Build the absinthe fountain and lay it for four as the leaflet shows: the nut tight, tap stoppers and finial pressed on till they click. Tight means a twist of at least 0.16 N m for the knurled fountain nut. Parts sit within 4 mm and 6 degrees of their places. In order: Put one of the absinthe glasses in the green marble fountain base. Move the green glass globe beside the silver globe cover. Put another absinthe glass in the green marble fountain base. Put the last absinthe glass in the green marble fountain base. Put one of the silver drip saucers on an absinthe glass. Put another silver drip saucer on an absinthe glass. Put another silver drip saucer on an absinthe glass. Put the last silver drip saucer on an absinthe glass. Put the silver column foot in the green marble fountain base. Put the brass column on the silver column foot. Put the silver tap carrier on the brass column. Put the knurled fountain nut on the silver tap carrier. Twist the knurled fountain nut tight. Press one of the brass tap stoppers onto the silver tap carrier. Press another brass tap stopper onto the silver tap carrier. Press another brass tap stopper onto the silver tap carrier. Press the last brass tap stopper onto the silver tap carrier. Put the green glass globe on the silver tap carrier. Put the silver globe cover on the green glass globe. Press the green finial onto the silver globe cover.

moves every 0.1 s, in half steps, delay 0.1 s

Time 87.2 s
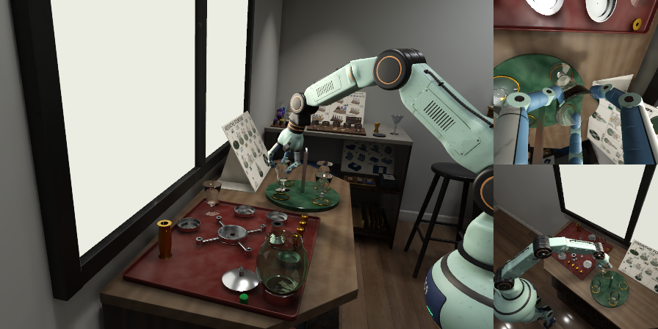C518 R536605565478595521435469569051t500467646i528516646m470517646e598512487

R503528517
R502514504
hold
hold
hold
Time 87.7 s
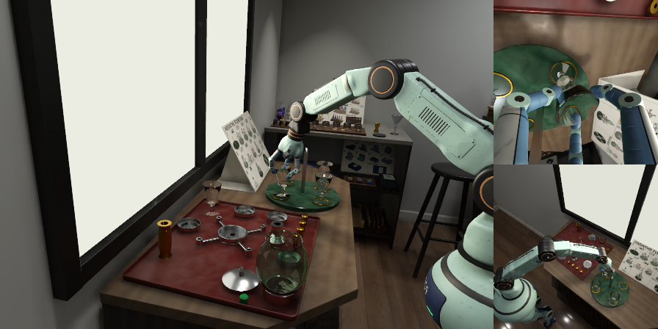C518 R537611569479595522436469570051t500467646i528516646m470517646e597517491

hold
R500498497512500511500
R503496497520500519500
R506496497516500512500
R504500498507500504500
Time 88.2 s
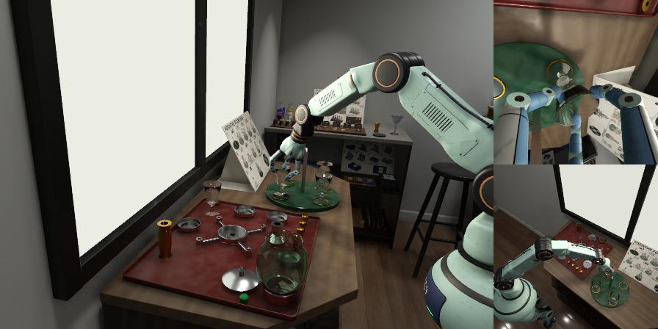C518 R537611569471591531439458567051t500467646i528516646m470517646e599513488

R500502500501500501500
hold
hold
hold
R500502500
R500508500
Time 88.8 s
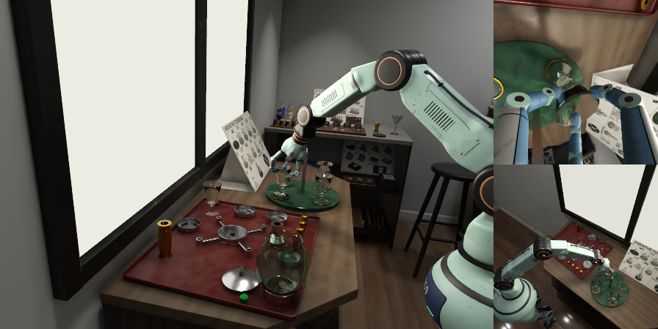C518 R537611569470590532439456566051t500467646i528516646m470517646e599511488

R500510500
R500510500
R500510500
R499510499
R499506499
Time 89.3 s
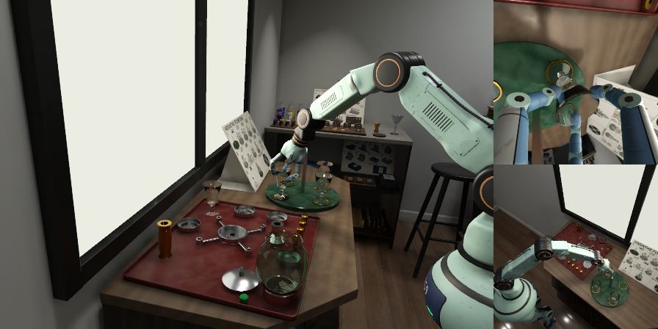C518 R537614569470590532439456566051t500467646i528516646m470517646e599513488

R501502499
hold
hold
hold
R500502500t500506498i492496498m509496498
Rt500499500i499500500m501500500
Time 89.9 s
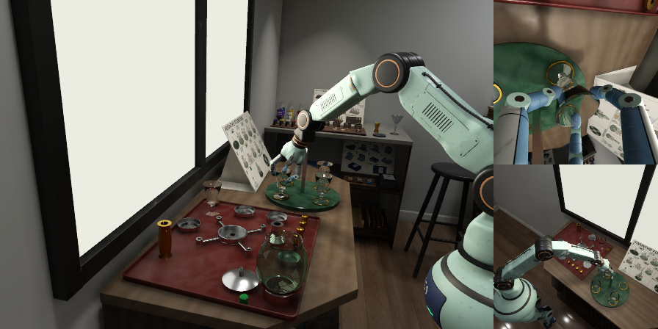C518 R537615569470590532439456566050t500467646i528517645m470517646e599513488

Rt500498500i502501500m498501500
Rt500496500i503502500m497502500
Rt500489500i510505500m491505500
Rt500485501i514507501m487508500
Rm490506500
hold
